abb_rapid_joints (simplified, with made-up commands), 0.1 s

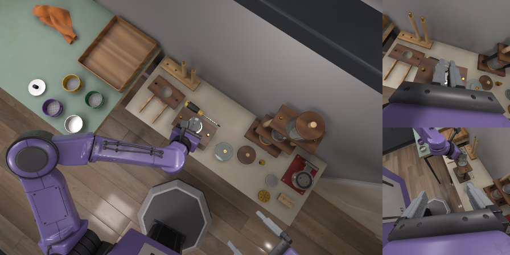R joints 144 84 75 140 113 73 -29, 328 -123 1214, 23 70 -67, 94 -33 -2, 94. L joints 125 37 46 124 28 66 86, 552 134 1001, 75 -1 -66, -2 -100 0, 12. Torso joints 767. Base. Camera 428 89 1794, 13 6 -99, 45 -89 0
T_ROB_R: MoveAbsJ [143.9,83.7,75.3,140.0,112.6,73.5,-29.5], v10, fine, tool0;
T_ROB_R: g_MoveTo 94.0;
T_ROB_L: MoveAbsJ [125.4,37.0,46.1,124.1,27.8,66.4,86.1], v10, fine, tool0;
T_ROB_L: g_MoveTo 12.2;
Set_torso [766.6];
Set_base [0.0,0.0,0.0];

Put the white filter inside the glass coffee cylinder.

T_ROB_R: MoveAbsJ [143.9,83.8,75.3,140.1,112.6,73.5,-29.5], v10, fine, tool0;
T_ROB_L: MoveAbsJ [125.3,36.3,45.3,124.0,27.1,66.0,87.3], v40, fine, tool0;
T_ROB_L: g_MoveTo 0.0;
Set_base [-0.1,0.0,0.0];
